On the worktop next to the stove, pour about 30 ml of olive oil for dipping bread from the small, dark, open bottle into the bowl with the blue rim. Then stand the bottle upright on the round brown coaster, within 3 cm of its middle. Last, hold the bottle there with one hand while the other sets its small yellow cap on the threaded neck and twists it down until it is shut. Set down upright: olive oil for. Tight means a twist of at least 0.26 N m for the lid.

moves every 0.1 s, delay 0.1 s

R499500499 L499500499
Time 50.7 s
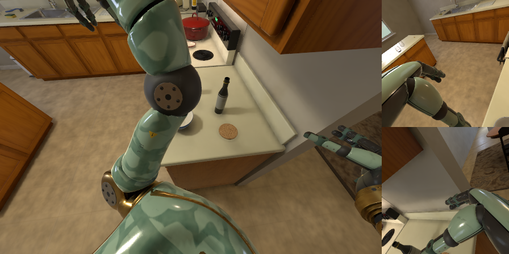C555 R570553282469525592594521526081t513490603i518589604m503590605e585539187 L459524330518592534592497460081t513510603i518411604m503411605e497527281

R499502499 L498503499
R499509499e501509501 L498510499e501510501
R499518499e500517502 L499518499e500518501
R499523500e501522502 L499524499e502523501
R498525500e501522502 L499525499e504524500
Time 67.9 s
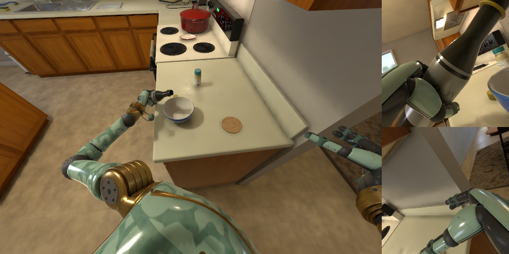C555 R570553282469525592594521526081t513490603i518589604m503590605e587540187 L457612372540565565510567427016t512481602i517449603m503455604e419596276

L494497500505500514500
L495496500505500514500
L496494500505500513500
L497494499505500510500
L498495499503500507500
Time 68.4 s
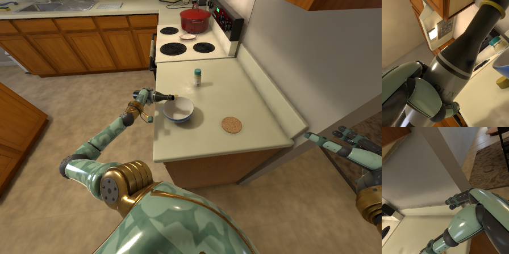C555 R570553282469525592594521526081t513490603i518589604m503590605e587540187 L454611373524566571493574434016t512481602i517449603m503455603e418594277

L499496499502500505500
L500497498
hold
Lt504468488i500518493m502511495
hold
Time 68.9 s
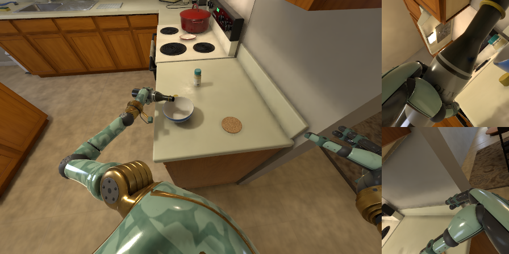C555 R570553282469525592594521526081t513490603i518589604m503590605e587540187 L453610373520565573488576436016t512481602i518450603m504455604e418594277

hold
hold
L501499498t504468489i496514495
L502499498
hold
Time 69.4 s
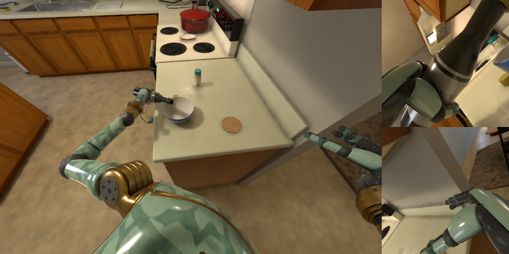C555 R570553282469525592594521526081t513490603i518589604m503590605e587540187 L454610373520565573488576436016t511481602i520451602m508455604e418594277

hold
hold
hold
hold
hold
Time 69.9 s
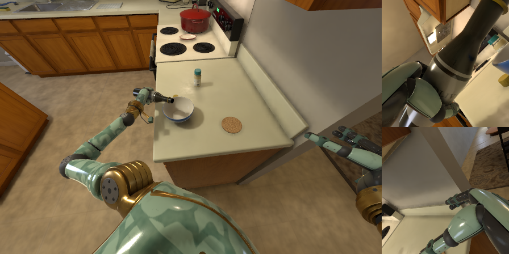C555 R570553282469525592594521526081t513490603i518589604m503590605e587540187 L454610373520565573488576436016t511481602i518451603m507455604e418594277

hold
hold
hold
L500498498
L500497498500500502500
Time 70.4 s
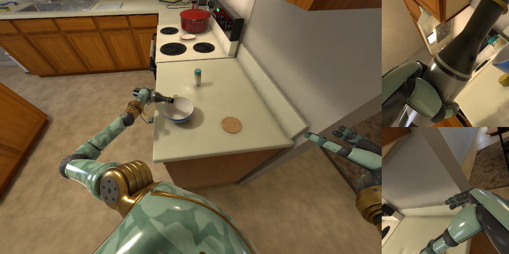C555 R570553282469525592594521526081t513490603i518589604m503590605e587540187 L454610373520565573488576436016t511481602i518451603m507455604e418594277

L500496498501500503500
L500496499501500503500
hold
hold
hold
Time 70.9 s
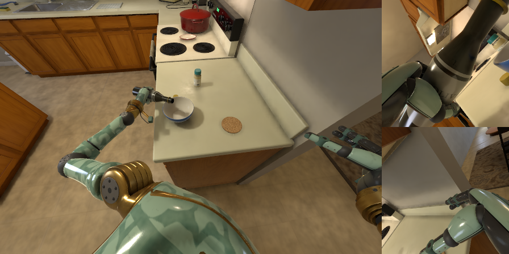C555 R570553282469525592594521526081t513490603i518589604m503590605e587540187 L454609373517565574486576436016t511481602i518451603m507455604e418593277

hold
hold
L500497497501500502500
L500496498501500503500
L500497498501500502500
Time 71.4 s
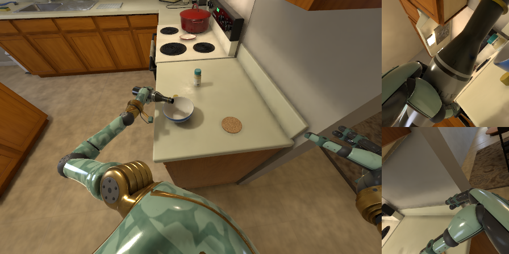C555 R570553282469525592594521526081t513490603i518589604m503590605e587540187 L453609373516565574484576437016t511481602i518451603m507455604e418593277

hold
hold
hold
hold
L500497498500500502500
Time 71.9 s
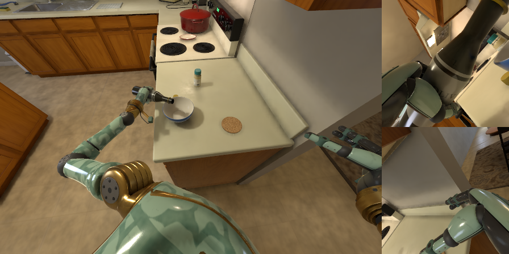C555 R570553282469525592594521526081t513490603i518589604m503590605e587540187 L453608373516565575484576437016t511481602i518451603m507455604e418593277

L500496498501500504500
hold
hold
hold
hold
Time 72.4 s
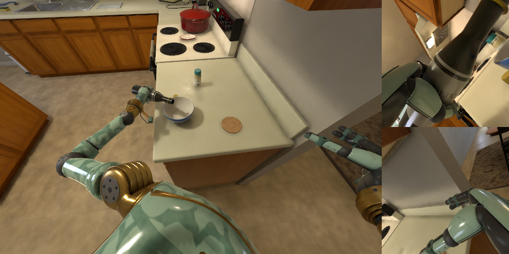C555 R570553282469525592594521526081t513490603i518589604m503590605e587540187 L453608373513564575481576438016t511481602i518451603m507455604e418592277

L500498498
L500497498501500502500
L500495498501500504500
hold
hold
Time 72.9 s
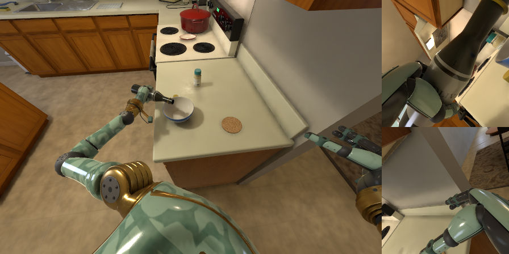C555 R570553282469525592594521526081t513490603i518589604m503590605e587540187 L453607373511564576479576439016t511481602i518451603m507455604e417591277

hold
hold
hold
L501497498501500502500
L501495498502500503500
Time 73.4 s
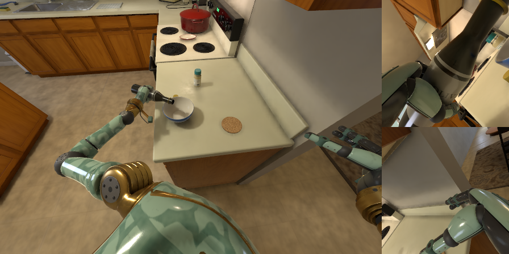C555 R570553282469525592594521526081t513490603i518589604m503590605e587540187 L453607373511564576478576439016t511481602i518451603m507455604e417591277

L500496498501500502500
hold
hold
hold
hold
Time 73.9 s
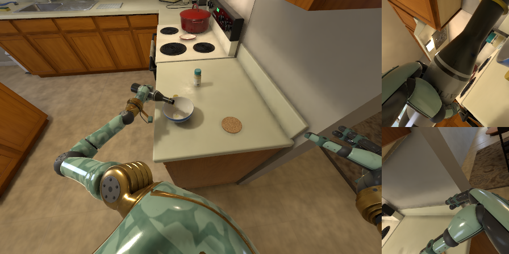C555 R570553282469525592594521526081t513490603i518589604m503590605e587540187 L453606373509563577476577440016t511481602i518451603m507455604e417591277

hold
L501497498500500501500
L501497498501500502500
L500497498
hold
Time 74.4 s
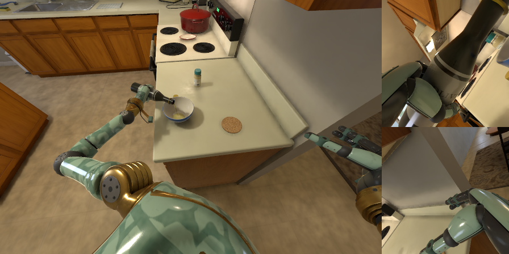C555 R570553282469525592594521526081t513490603i518589604m503590605e587540187 L453605373508563578475577441016t511481602i518451603m507455604e417590277

hold
hold
hold
hold
hold
